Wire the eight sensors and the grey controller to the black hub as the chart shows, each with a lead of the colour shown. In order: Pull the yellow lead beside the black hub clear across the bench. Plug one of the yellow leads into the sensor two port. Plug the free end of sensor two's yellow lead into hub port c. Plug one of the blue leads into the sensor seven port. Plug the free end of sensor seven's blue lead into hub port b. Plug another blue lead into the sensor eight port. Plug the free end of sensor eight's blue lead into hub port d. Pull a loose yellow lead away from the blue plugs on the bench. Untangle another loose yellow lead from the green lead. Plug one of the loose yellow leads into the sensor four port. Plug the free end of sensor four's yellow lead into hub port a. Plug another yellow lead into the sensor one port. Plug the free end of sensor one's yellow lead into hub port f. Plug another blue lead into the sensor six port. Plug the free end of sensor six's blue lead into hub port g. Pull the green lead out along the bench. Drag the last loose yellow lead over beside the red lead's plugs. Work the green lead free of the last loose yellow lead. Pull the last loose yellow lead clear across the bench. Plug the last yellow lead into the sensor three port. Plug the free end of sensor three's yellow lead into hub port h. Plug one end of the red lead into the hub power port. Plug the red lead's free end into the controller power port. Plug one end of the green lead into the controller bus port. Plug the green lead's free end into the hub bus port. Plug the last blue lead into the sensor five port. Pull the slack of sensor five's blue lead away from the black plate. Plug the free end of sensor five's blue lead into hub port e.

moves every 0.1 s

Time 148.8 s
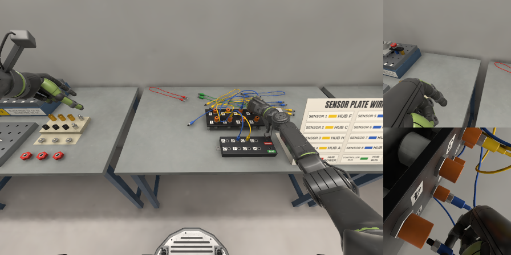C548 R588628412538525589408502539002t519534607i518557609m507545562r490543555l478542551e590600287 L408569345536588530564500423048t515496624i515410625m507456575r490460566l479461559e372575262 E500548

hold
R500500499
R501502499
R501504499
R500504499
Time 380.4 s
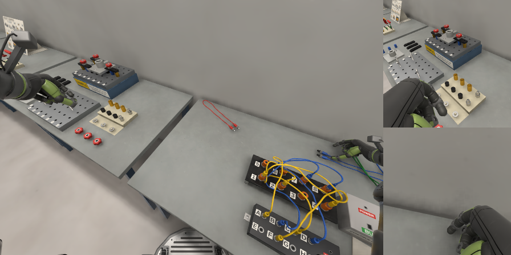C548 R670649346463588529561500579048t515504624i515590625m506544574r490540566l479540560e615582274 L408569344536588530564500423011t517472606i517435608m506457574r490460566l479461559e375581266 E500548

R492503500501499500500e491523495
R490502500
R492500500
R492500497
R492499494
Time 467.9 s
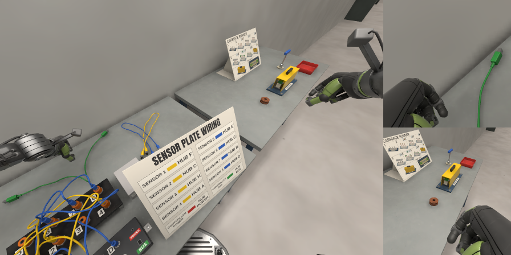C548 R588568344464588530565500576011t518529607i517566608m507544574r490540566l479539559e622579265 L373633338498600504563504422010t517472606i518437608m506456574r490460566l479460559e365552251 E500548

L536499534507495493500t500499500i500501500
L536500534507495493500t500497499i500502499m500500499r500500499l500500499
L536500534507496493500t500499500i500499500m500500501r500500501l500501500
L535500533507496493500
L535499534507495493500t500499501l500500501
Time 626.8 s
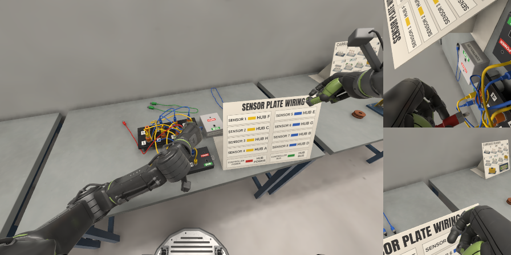C548 R588568343464588530565500576011t518529607i517566608m507544574r490540566l479539559e621578265 L493606342456548576413498451002t519466606i519443608m507455562r490457556l478458551e427616280 E500548

L549510507507499502500
L539521512505500501500t500491496i501508496m500500501
L524536512t501490495i502509495
L510541508t501488494i502511494
L501535503t501487493i502512493e496504493
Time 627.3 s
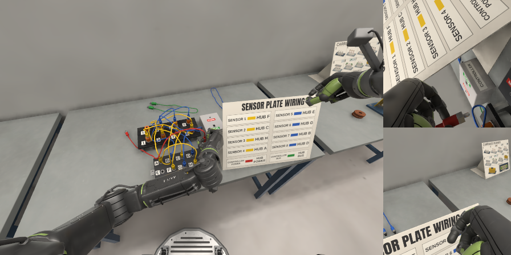C548 R588568343464588530565500576011t518529607i517566608m507544574r490540566l479539559e621578265 L511620347454541579413499450001t518466606i519443608m507455563r490457556l478458551e441618279 E500548

L498523500t501486493i502513492e495502496
L498510500t501490495i502510495m500500499
Lt500493497i500507496
Lt501493497
hold
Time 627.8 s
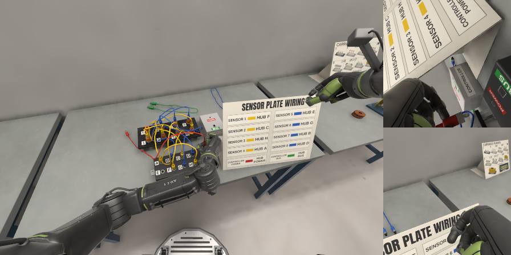C548 R588568344464588531565500576011t518529607i517566608m507544574r490540566l479539559e621578265 L511627348455541579413500451002t518466606i518443608m507455562r490457556l478458551e440619278 E500548

hold
hold
L497498498501500500500
hold
hold
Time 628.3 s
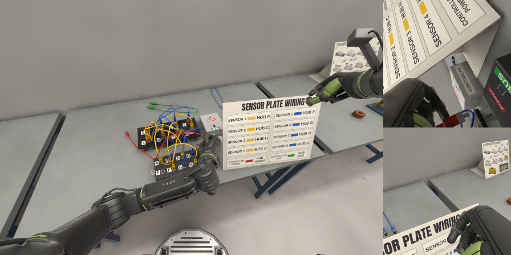C548 R588568344464588530565500576011t518529607i517566608m507544574r490540566l479539559e621578265 L510627347455541579413500451002t518466606i518443608m507455562r490457556l478458551e439619278 E500548

hold
hold
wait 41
Lt499493497m500500501
hold
hold
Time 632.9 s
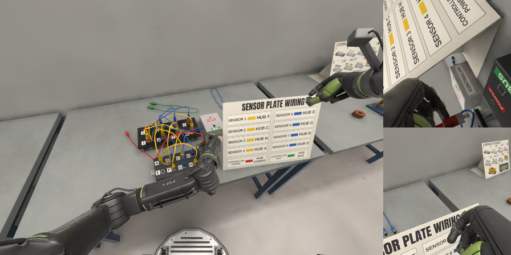C548 R588568344464588531565500576011t518529607i517566608m507544574r490540566l479539559e621578265 L510627347455541579413500451002t517466606i518443608m507455563r490457556l478458551e439619278 E500548

hold
hold
hold
hold
hold
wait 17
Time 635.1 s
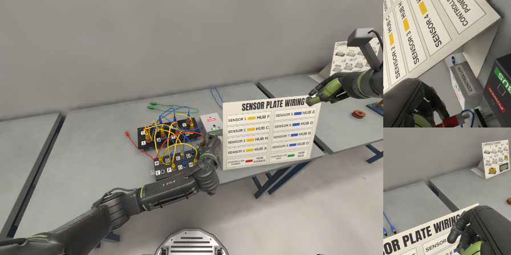C548 R588568344464588531565500576011t518529607i517566608m507544574r490540566l479539559e621578265 L510627347455541579413500451002t517466606i518443608m507455563r490457556l478458551e439619278 E500548

Lt502493497
hold
hold
hold
hold
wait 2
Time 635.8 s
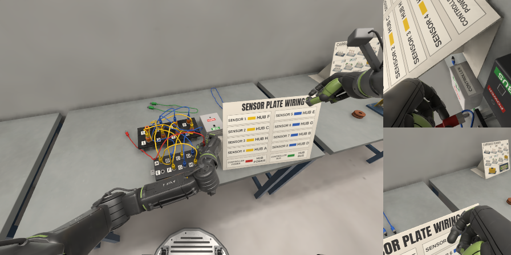C548 R588568344464588531565500576011t518529607i517566608m507544574r490540566l479539559e621578265 L510627347455541579413500451002t518466607i518443608m507455563r490457556l478458551e439619278 E500548

hold
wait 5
L501511498
L503522498
L502521498
L500512498
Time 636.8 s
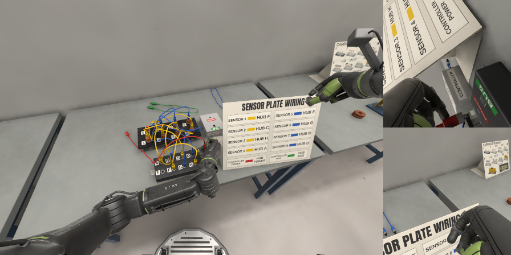C548 R588568344464588530565500576011t518529607i517566608m507544574r490540566l479539559e621578265 L511634347455541579413500450002t518466607i518443608m507455563r490457556l478458551e440620276 E500548

L499505499
L499501499
hold
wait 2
L498499499
L498500499
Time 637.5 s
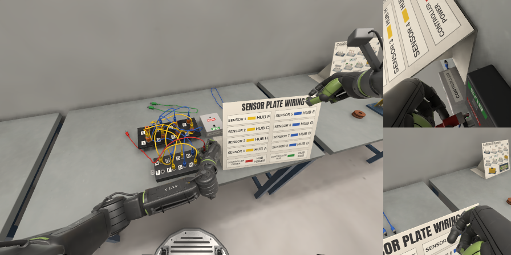C548 R588568344464588531565500576011t518529607i517566608m507544574r490540566l479539559e621578265 L511635347455541579413500451002t518466607i518443608m507455563r490457556l478458551e439621275 E500548

L498502499
L499503499
L499504499
L499504499
hold
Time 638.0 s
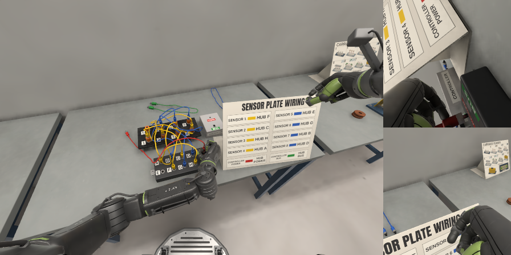C548 R588568344464588531565500576011t518529607i517566608m507544574r490540566l479539559e621578265 L511637347455540580413500451002t518466606i518443608m507455563r490457556l478458551e439621275 E500548

Lt501491496i502509495
L499501499t501490495i502510494
Lt501488494i502512493
Lt502485491i503515490
L497501498t503478487i505521485
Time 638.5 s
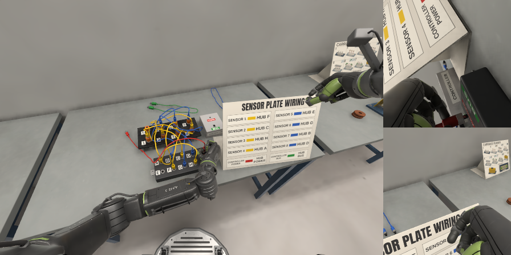C548 R588568344464588530565500576011t518529607i517566608m507544574r490540566l479539559e621579265 L511637347455540580413500451001t518465606i519443608m507455563r490457556l478458551e439621274 E500548

L496501497t503478486i504521484
Lt503477486i505522484
L497503498
L498506498t503478486i505522483
L498509498
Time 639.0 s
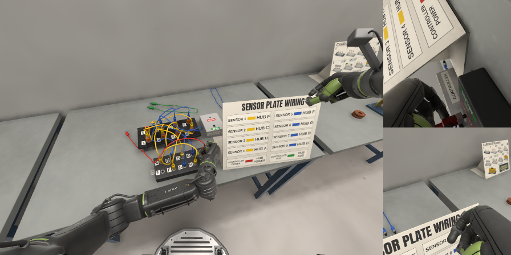C548 R588568344464588531565500576011t518529607i517566608m507544574r490540566l479539559e621579265 L511638347455540580413501451001t517464606i518442608m507455563r490457556l478458551e439621274 E500548

L497511498
L497512498
L497512498
L497510498
hold
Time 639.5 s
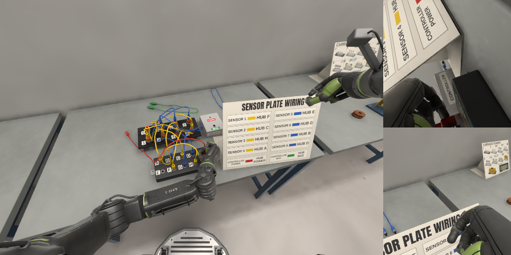C548 R588568344464588531565500576011t518529607i517566608m507544574r490540566l479539559e621579265 L511640347455540580413502451000t516464606i518442608m507455563r490457556l478458551e439622274 E500548

hold
L497505497t504481488i504520487
L497502497t502492496i502509496
Lt500501500i500499500
Lt499503500i499497500
L497502498t500505500i499496500
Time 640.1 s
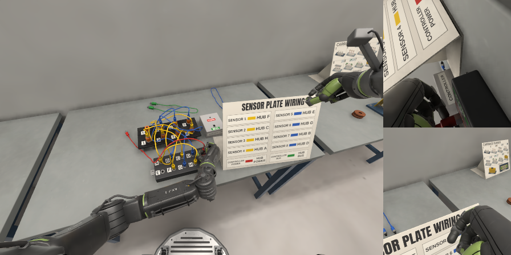C548 R588568344464588530565500576011t518529607i517566608m507544574r490540566l479539559e621578265 L511640346455541579413500451003t516466606i518440609m507455563r490457556l478458551e439622273 E500548

Lt500507502i499494499m500501504r500502503l501502502
Lt501504500i499494498m500502507r500503504l501502503
Li500497499m500502507r500502507l500502505
Rt500498500i500501500 L500496498t501500499m500500506l500501504
L503486493t501500500i500501500m500499504r500500504e503498504
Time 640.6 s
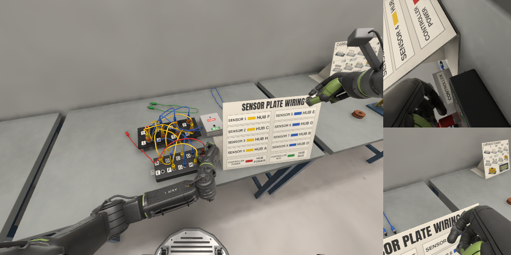C548 R588568344464588531565500576012t518528607i517566608m507544574r490540566l479539559e621578265 L511640346455541579413500451011t516472606i517434607m507457571r490460563l478461556e439622273 E500548

Ri500501500 L506474489m500499503l500500502
L506460489r500500502
L504451490l500500502
L500448489
L494451488l501500501e508493511
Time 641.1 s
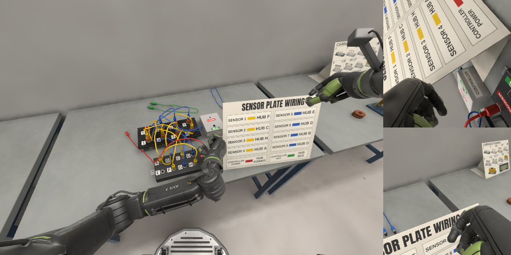C548 R588568344464588531565500576014t518527607i517567608m507544574r490540566l479539559e621578265 L513619341455541580413500451011t517472606i517434607m507456574r490460566l478461559e443620276 E500548

L480460485500498498500e496496507
L465471484499496496500
L454481491498494493500
L449486500498492491500
L448489506498491489500
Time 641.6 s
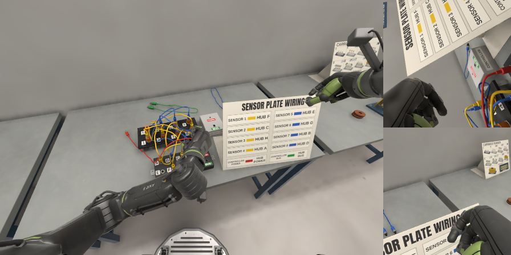C548 R588568344464588531565500576014t518527607i517567608m507544574r490540566l479539559e621578265 L494604336454547575417507444011t517471606i517434607m507456574r490460566l479461559e433620276 E500548

L448489508499491489500
L448490509499491489500e465495491
L448490509498491488500
L448489509498491488500
L450488508498490487500
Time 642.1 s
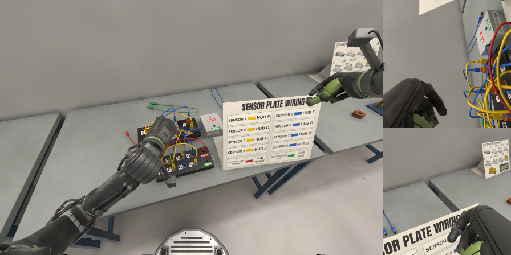C548 R588568344464588531565500576014t518527607i517567608m507544574r490540566l479539559e621579265 L466599341454560565431522431011t517471606i517434607m507456574r490460566l479461559e414617270 E500548

L455488507498489486500
L461487507498489486500
L469487506497489486500
L476487505497489486500
L482487504498489486500
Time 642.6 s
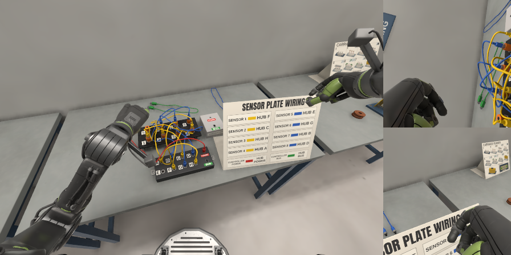C548 R588568344464588531565500576014t518527607i517567608m507544574r490540566l479539559e621579265 L447593344461575553454534418011t517471606i517434607m507456574r490460566l479461559e408615268 E500548

L485488503498489486500
L487488502498489486500
L488487502498489486500
L490487502497489486500
L492487502497489485500
